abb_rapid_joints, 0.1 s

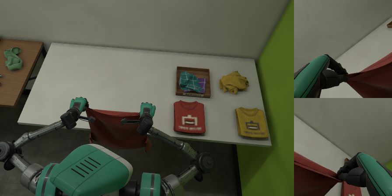R joints 78 53 -53 133 41 -93 64, 498 -137 1082, 34 1 -94, 94 0 34, 0, tips 15 46 125, 23 56 127, 4 54 126, -13 47 122, -27 49 109. L joints 79 65 -53 136 46 -84 63, 494 183 1081, 35 0 -94, -94 0 -35, 0, tips 15 -47 124, 23 -56 127, 8 -56 128, -12 -47 121, -28 -49 110. Torso joints 231. Base. Camera -221 -192 2262, 57 4 -82, 10 -100 2
T_ROB_R: MoveAbsJ [78.0,52.9,-52.8,133.1,40.7,-92.7,64.2], vmax, fine, tool0;
T_ROB_R: g_MoveTo 0.0;
T_ROB_R: Set_thumb [15.4,46.1,124.7];
T_ROB_R: Set_index [23.3,56.3,127.3];
T_ROB_R: Set_middle [4.4,53.5,125.8];
T_ROB_R: Set_ring [-12.6,46.5,121.7];
T_ROB_R: Set_little [-27.1,48.8,109.3];
T_ROB_L: MoveAbsJ [78.5,65.3,-52.9,135.8,45.9,-84.0,62.7], vmax, fine, tool0;
T_ROB_L: g_MoveTo 0.0;
T_ROB_L: Set_thumb [15.4,-47.0,124.5];
T_ROB_L: Set_index [22.7,-56.0,127.0];
T_ROB_L: Set_middle [7.7,-56.4,127.8];
T_ROB_L: Set_ring [-12.2,-47.2,121.5];
T_ROB_L: Set_little [-27.6,-48.6,109.7];
Set_torso [230.6];
Set_base [0.0,0.0,0.0];

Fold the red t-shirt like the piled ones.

T_ROB_R: MoveAbsJ [78.0,52.7,-52.9,132.8,40.7,-92.6,64.1], vmax, fine, tool0;
T_ROB_R: Set_thumb [20.8,86.9,101.1];
T_ROB_R: Set_index [18.3,27.3,113.9];
T_ROB_R: Set_middle [4.5,41.4,119.5];
T_ROB_R: Set_ring [-12.6,47.2,121.7];
T_ROB_R: Set_little [-27.5,49.6,109.3];
T_ROB_L: MoveAbsJ [78.5,65.1,-53.0,135.4,45.9,-83.8,62.5], vmax, fine, tool0;
T_ROB_L: g_MoveTo 0.3;
T_ROB_L: Set_thumb [21.4,-87.8,100.1];
T_ROB_L: Set_index [18.9,-29.5,114.3];
T_ROB_L: Set_middle [5.3,-39.1,118.5];
T_ROB_L: Set_ring [-12.2,-47.3,121.4];
Set_base [23.5,1.7,0.0];
